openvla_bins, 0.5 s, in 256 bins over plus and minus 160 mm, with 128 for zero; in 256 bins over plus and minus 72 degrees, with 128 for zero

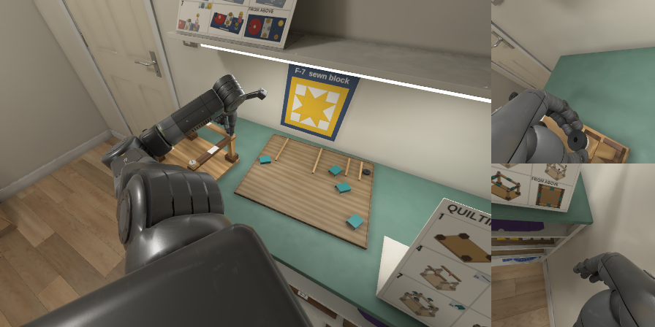R 431 487 103, -24 73 64, 92 -4 39, 96, tips 15 -12 123, 21 106 124, 4 106 125, -13 107 122, -28 104 102. L -59 -127 744, 1 70 72, 30 68 -67, 23, tips 15 -27 125, 24 -65 125, 6 -66 126, -10 -41 66, -21 -39 60. Base. Head 62 46. Camera 618, 0 -70 -72

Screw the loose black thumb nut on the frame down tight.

128 128 128 128 128 128 255 128 128 128 128 128 128 128 128 128 128 128 128 128 128 128 127 128 128 129 201 203 15 129 115 124 127 134 126 128 135 125 128 128 125 128 128 125 128 128 128 128 128
